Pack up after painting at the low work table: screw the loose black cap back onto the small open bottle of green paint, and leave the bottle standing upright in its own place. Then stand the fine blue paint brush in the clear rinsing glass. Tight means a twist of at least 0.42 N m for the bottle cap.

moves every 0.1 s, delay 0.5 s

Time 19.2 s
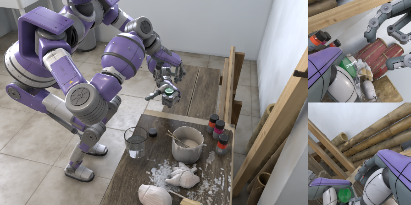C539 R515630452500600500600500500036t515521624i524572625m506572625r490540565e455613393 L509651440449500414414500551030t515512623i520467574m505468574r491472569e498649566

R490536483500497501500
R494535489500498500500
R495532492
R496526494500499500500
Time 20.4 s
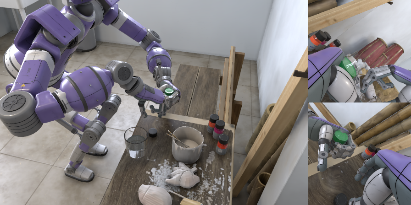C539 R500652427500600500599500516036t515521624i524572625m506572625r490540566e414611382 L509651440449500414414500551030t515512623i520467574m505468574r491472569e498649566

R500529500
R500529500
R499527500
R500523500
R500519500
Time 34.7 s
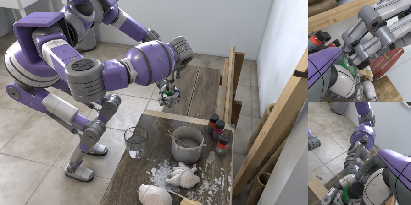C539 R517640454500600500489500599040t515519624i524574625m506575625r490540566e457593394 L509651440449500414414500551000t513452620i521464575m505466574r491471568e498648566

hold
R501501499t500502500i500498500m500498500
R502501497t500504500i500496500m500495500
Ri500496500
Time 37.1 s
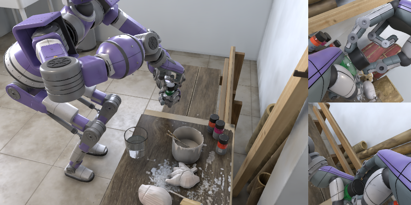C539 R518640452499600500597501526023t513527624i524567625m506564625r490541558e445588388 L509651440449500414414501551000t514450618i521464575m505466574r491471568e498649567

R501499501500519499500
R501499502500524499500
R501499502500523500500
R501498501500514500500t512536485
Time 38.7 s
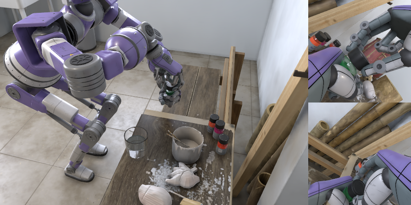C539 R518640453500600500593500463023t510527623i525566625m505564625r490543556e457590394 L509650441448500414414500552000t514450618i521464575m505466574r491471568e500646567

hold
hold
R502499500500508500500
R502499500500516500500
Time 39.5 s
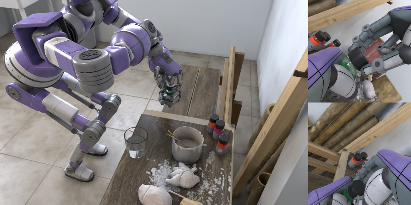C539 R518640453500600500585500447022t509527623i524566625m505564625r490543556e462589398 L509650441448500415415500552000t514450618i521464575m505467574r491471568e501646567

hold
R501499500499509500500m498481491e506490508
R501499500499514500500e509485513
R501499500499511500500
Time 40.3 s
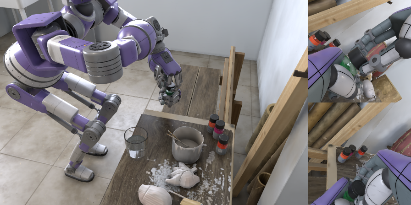C539 R518640453500600500565500424022t506528623i524565625m507564625r490543556e468586404 L509650441447500415415500553000t514450618i521464575m505467574r491471568e501645567

R501499500499459500500t523528490i497486495m498485493e473500475
R500498499500468499500t521525491i497487496m499488494
R501499500500488499500t517524492i498487496m501492496 Lt504482491
Rt514522493i499487496m501494497 Lt505482491
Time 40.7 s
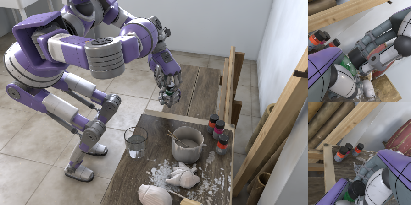C539 R518640453500600501560500420021t505528623i524565625m507564625r490543556e469583405 L509650441447500415415500553000t514450618i521464575m505467574r491471568e501645567

R502499501t512521493
Rt508514497i499492498m500496499 Lt505483491
Rt503505499i499497499m500499499
Rt501500500i499501500m500501500
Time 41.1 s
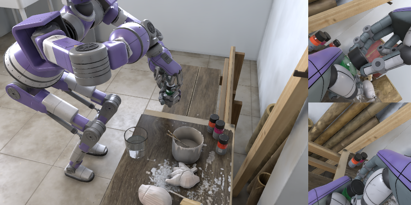C539 R517640453500600500587500450023t514526624i523567625m504562624r490543556e461584398 L509650441448500415415500552000t514450618i521464575m505467574r491471568e501645567

R501499501t501499500i499502500
Rt502499500i500502500m500501500
Rt502499500i500503500m500502500
Rt502496500i500506500m500506500r500499502
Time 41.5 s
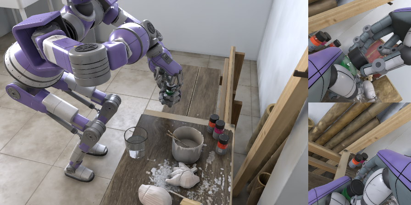C539 R517640452500600500587500451024t514526624i524567625m505562624r490543556e461584398 L509650441448500414414500552000t515448617i521464575m505467574r491471568e500646567

Rt503496500i500504500m501508500r500499505
Ri501501500m501507500r500499505
Rt501500500m501503500r500499506
R500501500500498501500t500502500r500499505
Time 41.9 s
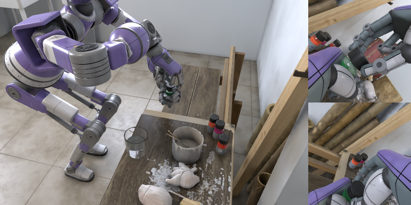C539 R518640453501600500587500450029t512523624i523569625m505565625r490543556e461584398 L509651441449500414414500551000t515447616i521464575m505467574r491471568e499647567

R499501501500486501500r500499504
R499500501500473500500
R498500501500467500500e474504481
R499500501500468500500r500500501
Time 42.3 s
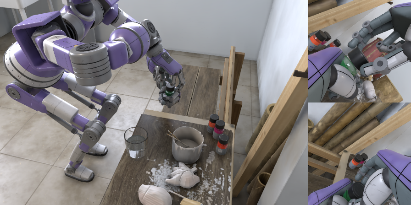C539 R518640453501600500587499450039t515519624i523573625m506573625r490542561e461584398 L509651440449500414414500551000t516447616i521464575m505467574r491471568e499648566

R500499501500479499500
hold
hold
hold
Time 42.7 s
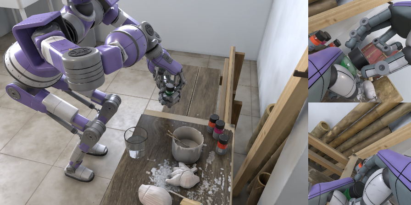C539 R518640453500600500597500474037t515521624i524573625m506573625r490540565e457585395 L509651440449500414414500551000t516447616i521464575m505467574r491471568e499648566

R500500498t500502500i500497500m500498500
Rt500504500i500495500m500496500
R499500498i500495500m500496500
Rt500504500i500495500m500496500
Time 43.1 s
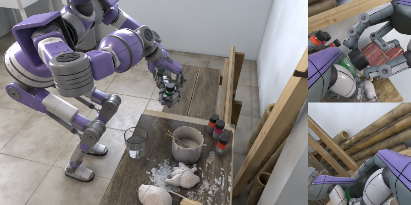C539 R517640454501600500600499498037t515521624i524573625m506573625r490540566e450586391 L509651440449500414414500551000t516447616i521464575m505467574r491471568e499648566

Rt500498500i500495500m500496500
Ri500500499m500496500
Rt500506499i499497499m500498499r500500499
R500501500t501514497i499493498m500496498r500500497
Rt501517496i499491498m500494497
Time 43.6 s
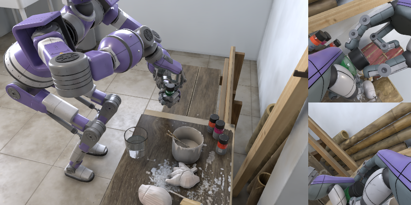C539 R517640453501600500600499498032t515523624i524569625m506570625r490540566e450587390 L509651440449500414414500551000t516447616i521463575m505467574r491471568e499648566

R500500500t501512497i499493498m500495498r500500497
Rr500500497 Lt503488494i499502496m500500496r500499498
Rt501511498 Lt501496499i500501499m500500499r500500499
Rr500500497 Lt500501500i501500500m500499500r500499500
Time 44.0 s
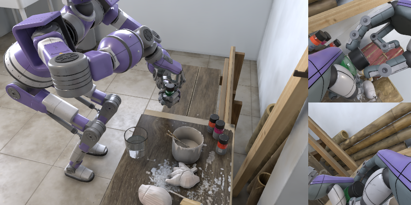C539 R517640453501600500600499498029t515523624i524567625m506567625r490540566e450587390 L509651440449500414414500551000t516447616i521464575m505467574r491471568e498649566

Li500499500m500499500r500499500
Rr500501497 Lt500499499i500499500m500498500r500498501
Lt501500500i500498500m500498500
Lt500512505i500496519m500494517r499491522
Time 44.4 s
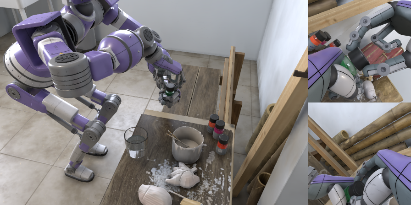C539 R517640453501600500600499498027t515525624i524566625m506567625r490540562e450587390 L509651440449500414414500551000t515447616i521464575m505467574r491471568e499648566

Rt503513497r500501498 Lt500527507i500473542m499471541r498469542
Rt504516496i499493498m500494498 Lt500535506i500461543m499457544r497449545
Rr500501499 Lt500529502i500468524m499467527r499466526
R501498500t502517496i499492498m500494498 Lt500511500i500483506m500484507r499481508
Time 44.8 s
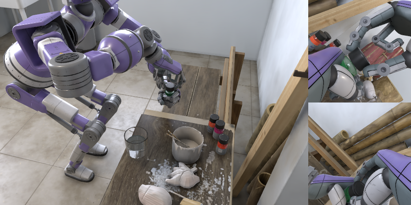C539 R517640453500600500600500498027t515525624i524566625m506567624r490541559e450587390 L509651440449500414414500551000t515451617i521464577m505466576r491471569e499648566

R501490500t502518495i499491498m500493498 Lt499500500i500494502m500494502r500494502
R500479500500500500500 Li500496502m500495502
R501468500 Lt500498500i500497501r500496501
R504462497t502515496m500494498e497482503
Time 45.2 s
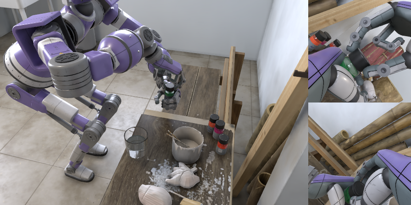C539 R517640453500600500600500498027t515525624i524566625m506567624r490542556e450587390 L509651440449500414414500551019t515476624i521441618m505442615r489443612e499648566

R516467488t501513497i498492498e497485502 Li500499500m500499500
R529477477t501515497i498491498e500492502 L501500502
R539490470t501517496i498490497m500493498 L506498509
R541500468 L511495518t500501500
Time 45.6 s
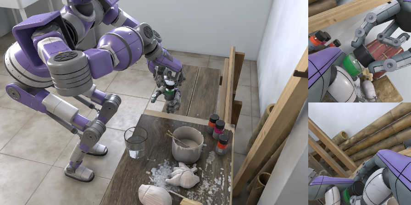C539 R517637453500600500600500498026t515525624i524566625m506567625r490543556e449585390 L509651440449500414414500551048t515486624i521423624m504424624r488423621e499648566

R542506467 L515493526
R543506465 L518492530e515463524
R543506466 L519491532e513462524
R543506466 L519491533e510463523
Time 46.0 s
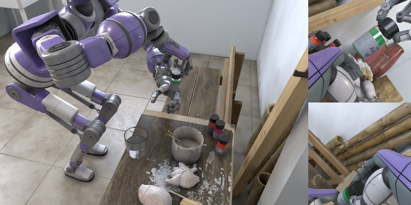C539 R524622448500600500600500498026t516525624i524566625m506567625r490543556e449579391 L509651440449500414414500551049t515485624i521421625m504421625r488421621e499648567

R541507469 L517492530
R538507471 L515492526
R531512475e518507514 L513494523
R523519481 L512495519
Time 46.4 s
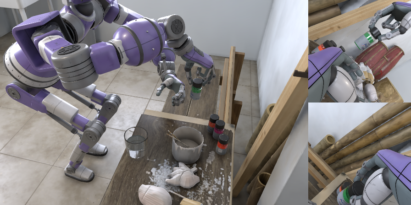C539 R541623434499600500600501498026t515525624i524566625m506567625r490543556e454582393 L515648450449500414414500551050t515486624i521421625m504421625r488421621e504637575

R513524489 L507497511
R504526496 L502499504
R500523499t502514496i499492498m499494498
R499518500t501512497i499493498m499496498
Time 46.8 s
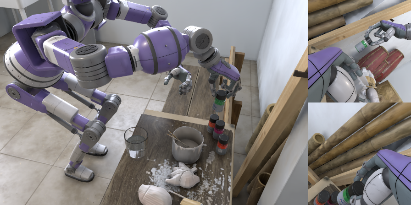C539 R558626420500600500600500498026t515525624i524566625m506567625r490543556e463586399 L522645463449500414414500551050t515486624i521421625m504421625r488421621e507623583

R500511500
R500503500m500496499
hold
hold
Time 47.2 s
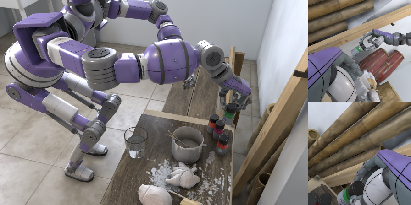C539 R565635414500600500600500498026t515525624i524566625m506567625r490543556e467590401 L526643468449500414414500551050t515486624i521421625m504421625r488421621e507619587

hold
hold
R501509500499500499500
R502518500498500498500
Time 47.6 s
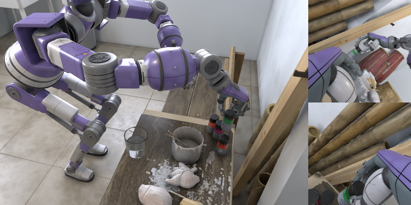C539 R565640414500600500600500498026t516525624i524566625m505567625r490543556e467593401 L526643468449500414414500551050t515486624i521421625m504421625r488421621e507619587

R502525500498500499500e502508501
R501525500m500495498e501508501
R500526500t501514497i498491498m500494498e501510501
R500527500e501512501 L500500500
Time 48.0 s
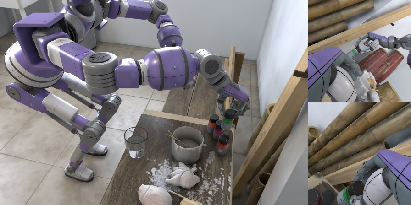C539 R565640414500600500600500498026t516525624i524566625m506567625r490543556e466593401 L526643468449500414414500551050t515486624i521421625m504421625r488421621e507619586

R500524500t501512497i499493498m500496499e501510501
R498520500
R496513500
R495509500t500512497
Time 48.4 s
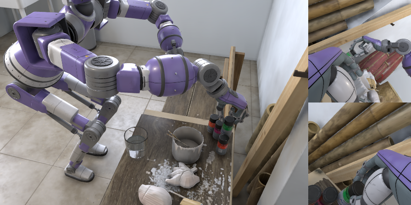C539 R565648414502600498600498498026t516525624i524566625m506567625r490543556e467596401 L526643468449500414414500551050t515486624i521421625m504421625r488421621e507618586

R497504500
Ri499492498
Rt501514496i498491497m500494498
Rt501516496i498490497
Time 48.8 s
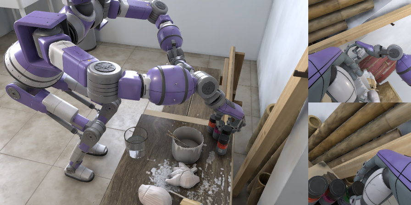C539 R565658414502600498600498498026t516525624i524566625m506567625r490543556e467600401 L526643468449500414414500551050t515486624i521421625m504421625r488421621e507618586

Rt501513497i499492498m500495498
Rt500504500i500498500m500499500
Rt500499500i500501500m500501500
Rt500499500i500502500m500502500
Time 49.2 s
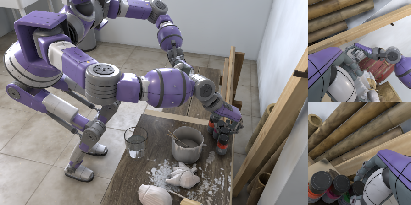C539 R564661415502600498600498498026t515525624i524566625m506567625r490543556e466601401 L526643468449500414414500551050t515486624i521421625m504421625r488421621e507618586

Rt500498500i500502500m500502500
Rt500498500i500502500m500503500
R500501500t500495500i500507500m500505500r500499501
Rt500496500m500505500r500499505
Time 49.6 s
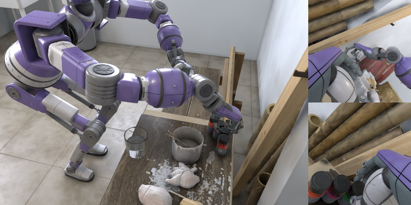C539 R564661415502600498600498498027t515524624i524566625m506567625r490543556e466601401 L526643468449500414414500551050t515486624i521421625m504421625r488421621e507618586

Ri500504500r500498506
Rr500498506
R500498500r500499505
R500489500m501500500
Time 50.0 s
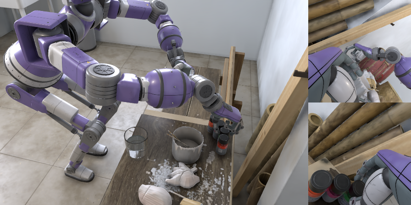C539 R564662414502600498600498498033t515522624i524569625m506570625r490543556e466601401 L526643468449500414414500551050t515486624i521421625m504421625r488421621e507618586

R500478499r500500502
R498467495500504499500
R495463489501510498500r500500501
R491469477503521497500e485482489
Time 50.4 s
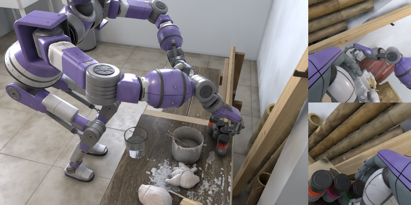C539 R564662414502600498600498498041t515519624i524575625m506575625r490540563e466601401 L526643468449500414414500551050t515486624i521421625m504421625r488421621e507618586

R486476466504530496500
R484482461504534496500
R484484461504536496500
R485488463504536496500
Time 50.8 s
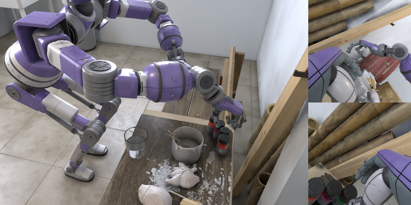C539 R563651413503600497600497494041t515519624i524575625m507575625r490540566e465598399 L526643468449500414414500551050t515486624i521421625m504421625r488421621e507618586

R486493464504535496500e494496497
R486500464504536496500e499496500
R486507466504536496500
R487512468504536496500
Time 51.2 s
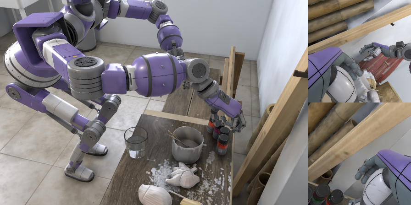C539 R557641399508600501587493452041t515519624i524575625m507575625r490540566e458592395 L526643468449500414414500551050t515486624i521421625m504421625r488421621e507618586

R487515470503534496500
R489513472503532496500
R490512475503528496500
R491511479502524497500e510503507
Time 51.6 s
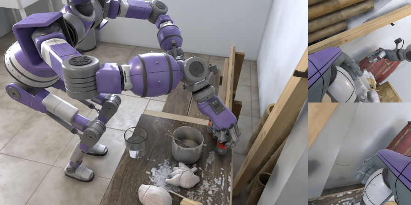C539 R551639383515599500551493414041t515519624i524575625m507575625r490540566e456590393 L526643468449500414414500551050t515486624i521421625m504421625r488421621e507618586

R492510481502521498500
R494506484502518498500
R495506488501514498500
R497504494500508499500
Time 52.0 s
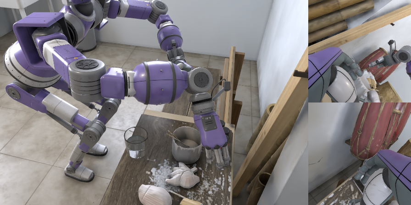C539 R546645371521598497504496400041t515519624i524575625m507575625r490540566e458594395 L526643468449500414414500551050t515486624i521421625m504421625r488421621e507618586

R499501498
hold
hold
Ri499500500
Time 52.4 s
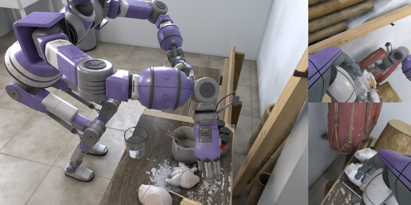C539 R543648363523597494475500403041t515519624i524575625m507575625r490540566e462595397 L526643468449500414414500551050t515486624i521421625m504421625r488421621e507618586

Rt500497501i499505501m499496498
Rt500488502i497515502m498483488
Rt500477500i495524500m499471468
Rt500474498i493523498m500476459
Rt500481497i494516496m501488465
Rm501498485
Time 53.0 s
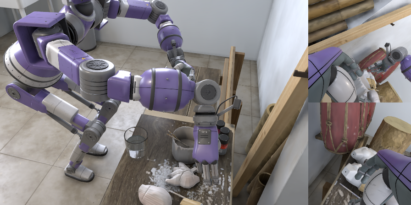C539 R542649362523597493470500405041t515519624i524575625m507575625r490540566e464596398 L526643468449500414414500551050t515486624i521421625m504421625r488421621e507618586

Rm501499494
Rm500500497
hold
Rm500500498
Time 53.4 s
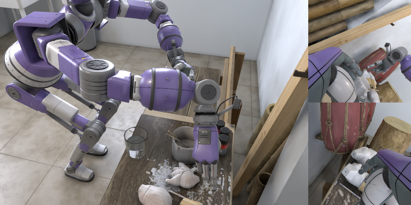C539 R542649362523597493470500404060t515497625i519598626m505546594r490540566e464596398 L526643468449500414414500551050t515486624i521421625m504421625r488421621e507618586

hold
hold
hold
hold
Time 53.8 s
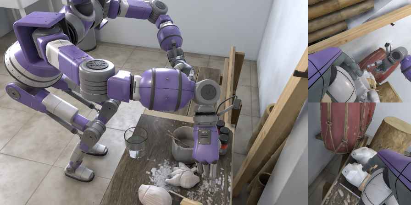C539 R542649362523597493470500404072t515488623i515606623m506544576r490540566e464596398 L526643468449500414414500551050t515486624i521421625m504421625r488421621e507618586

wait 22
R498510500t500505501i500492502
R496520501
R496529501t500505501
R496533501t500504501i500496501
R497533501i499500500
R499531500t500502500e503512503
R500528500i500501500e504510505
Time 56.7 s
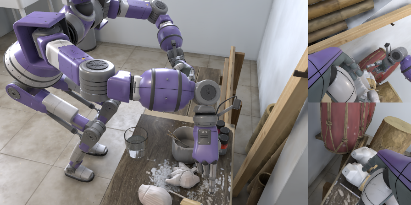C539 R542650362523597493470500404070t515489623i515604624m506544574r490540566e463597398 L526643468449500414414500551050t515486624i521421625m504421625r488421621e507618586

R500524500
R500518500
R501513501
R503506505
